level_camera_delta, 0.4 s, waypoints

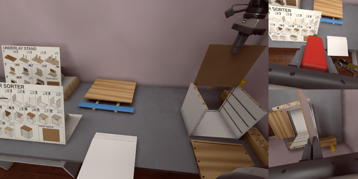R 437 178 496, -2 100 0, 7 0 100, 2. L -439 138 159, 15 82 55, 96 0 -26, 42. Base. Head -25 39. Camera 1351, 0 63 78, 100 0 0

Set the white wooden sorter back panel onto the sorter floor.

R500655500500500500498 L500499500500500500490 B500500500 E500500
